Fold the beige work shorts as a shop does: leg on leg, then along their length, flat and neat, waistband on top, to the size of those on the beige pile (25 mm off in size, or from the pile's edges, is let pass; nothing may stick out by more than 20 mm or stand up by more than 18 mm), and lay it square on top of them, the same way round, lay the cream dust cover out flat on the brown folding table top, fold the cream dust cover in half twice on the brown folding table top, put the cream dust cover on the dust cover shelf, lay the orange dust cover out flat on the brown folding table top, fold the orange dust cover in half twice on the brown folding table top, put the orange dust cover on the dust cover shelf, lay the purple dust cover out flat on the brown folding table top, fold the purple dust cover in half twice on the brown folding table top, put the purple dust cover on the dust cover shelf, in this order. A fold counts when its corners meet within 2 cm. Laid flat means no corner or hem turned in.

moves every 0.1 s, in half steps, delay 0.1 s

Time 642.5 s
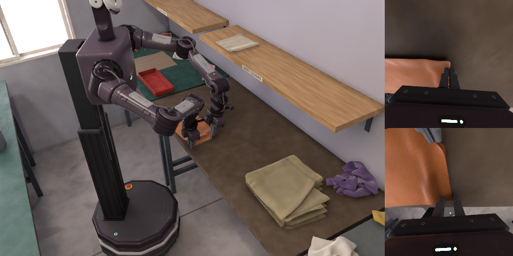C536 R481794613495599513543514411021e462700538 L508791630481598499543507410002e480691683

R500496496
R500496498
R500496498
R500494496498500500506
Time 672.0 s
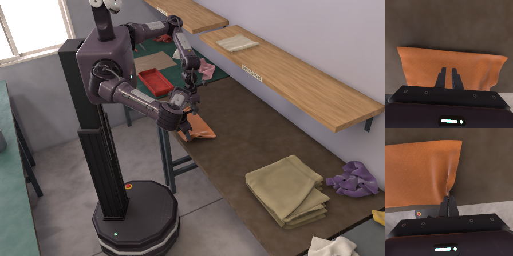C536 R478788621521597510544500410002e465699543 L488780662503600495541494409025e465681730

L539498444498502504504
L537498444500504504500
L537498442500504502505e537498434
L535500442502502500500
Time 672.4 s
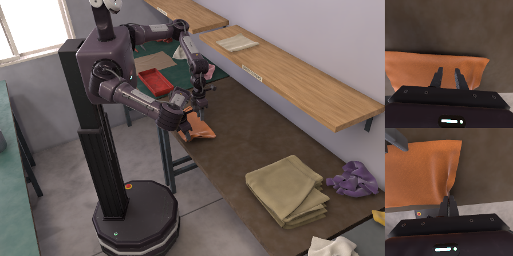C536 R478788621521597510544500410002e465699543 L497780650500600494539495408034e473682717

L535502442502502500503
L531510442504504502500
L531518444506504502505
L529524445508502502500
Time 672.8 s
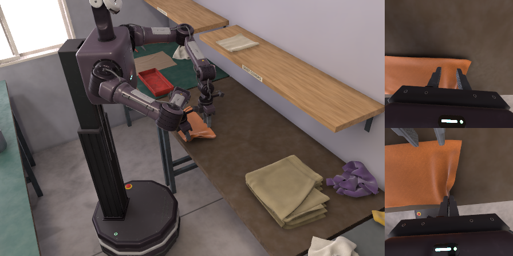C536 R478788621521597510544500410002e465699543 L504783637498600498537499407042e479684700

L528524449510502500500
L518518461508502500500
L511512477504502500500
L504506492
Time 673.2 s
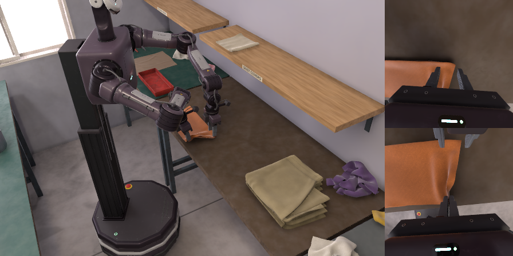C536 R478788621521597510544500410002e465699543 L509787628497600504536504407042e480687685

hold
hold
hold
hold
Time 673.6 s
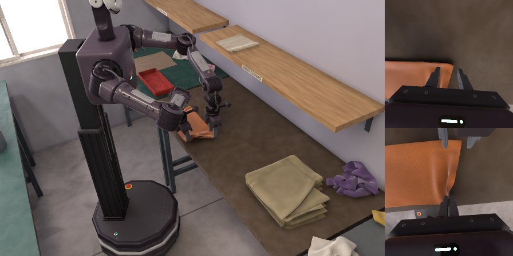C536 R478788621521597510544500410002e465699543 L509788628498600504536504407042e480687684

hold
hold
L498496502
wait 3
L496504500502502500500
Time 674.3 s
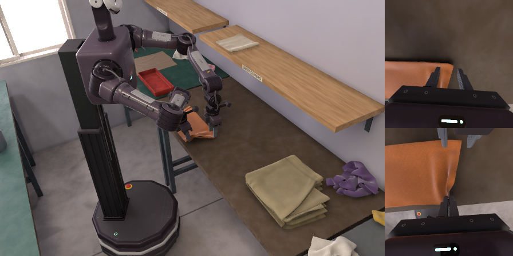C536 R478788621521597510544500410002e465699543 L509787628498600504536504407042e480687685

L496510500502506500500
L496516500500508500500
L496520502498506500500
L496522502500504500500
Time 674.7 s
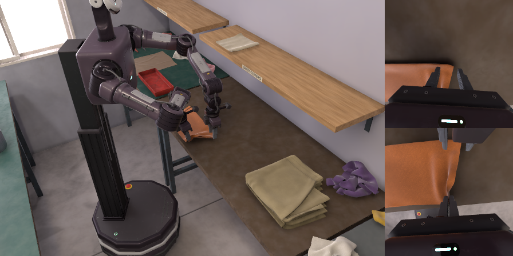C536 R478788621521597510544500410002e465699543 L509790628498600504532505405042e480688683

L496520502
L496514500
L498508500
hold
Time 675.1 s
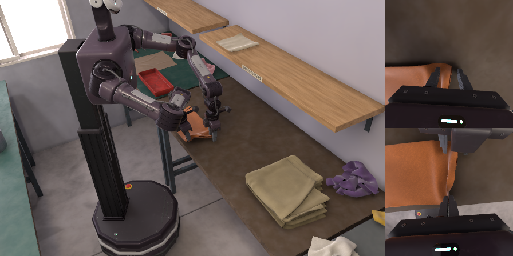C536 R478788621521597510544500410002e465699543 L509794628498600504531505405042e480690682

hold
hold
L498504500500500500496
hold
L498502502500500500492
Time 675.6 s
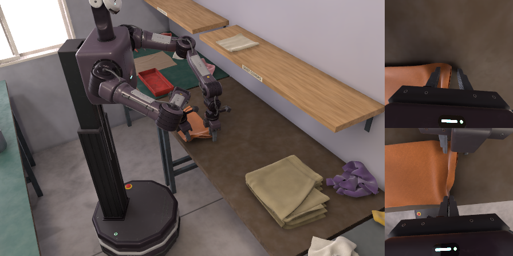C536 R478788621521597510544500410002e465699543 L509794628498600504531504405038e480690682

L496502508
L495502512502500500495
L493502514
L493502514502500502496
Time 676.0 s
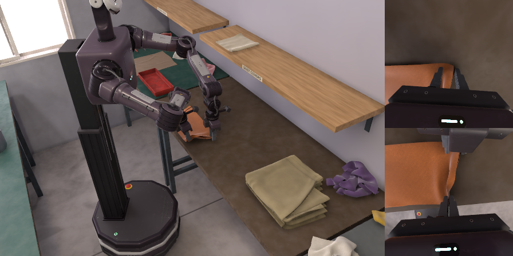C536 R478788621521597510543500410002e465699543 L509794628498600504530504405030e480690684

L495502514
L495502512504498502494
L495502512
L496504510504500502496
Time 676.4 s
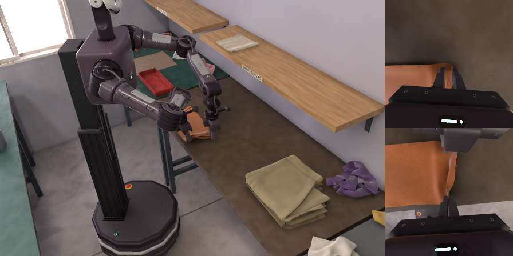C536 R478788621521597510544500410002e465699543 L508794630497600505531506405021e480690684

L494504510
L495504512504500502495
L495504514506500502500
L495504512506500502496
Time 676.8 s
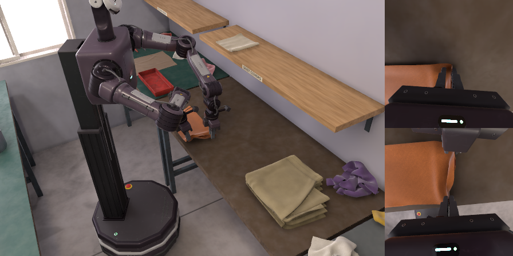C536 R478788621521597510544500410002e465699543 L508794630497600507530508405013e480690683

L495504514
L495502512502500500495
hold
L494504510498498500500
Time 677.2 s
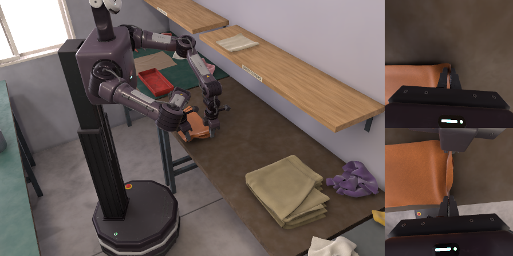C536 R478788621521597510544500410002e465699543 L508794632497600508530509405007e480689684

L496502508496498500500
L496502506496500500500
L496504504496500498500
hold
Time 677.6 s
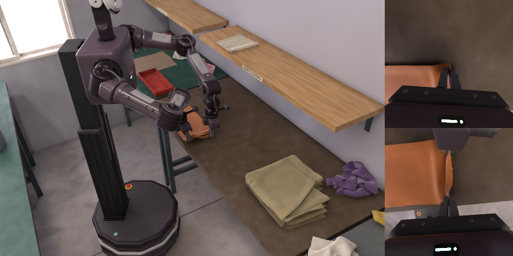C536 R478788621521597510544500410002e465699543 L507793632497600505530506405007e480689686

hold
L498502504
L496496504
L496490506
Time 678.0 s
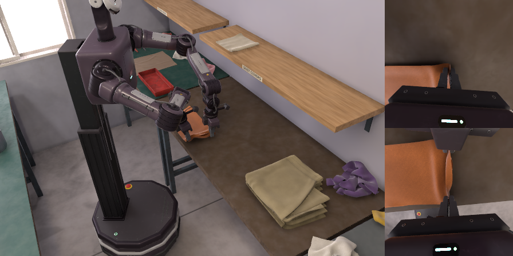C536 R478788621521597510544500410002e465699543 L508793632498600505531505405005e480689687

L494484508498498500500
L492480510496494502500
L492478510492490504500
L492480508492490502495
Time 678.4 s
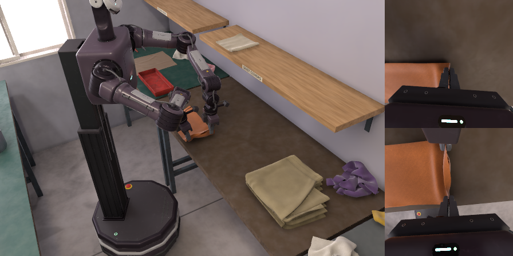C536 R478788621521597510544500410002e465699543 L507789634496600501535503406003e480687693

L494486508494492502500
R496498502 L496490506496494502500
R496494504498500500500 L496490506496496500500
R494488506496498500500 L494488508496496498500
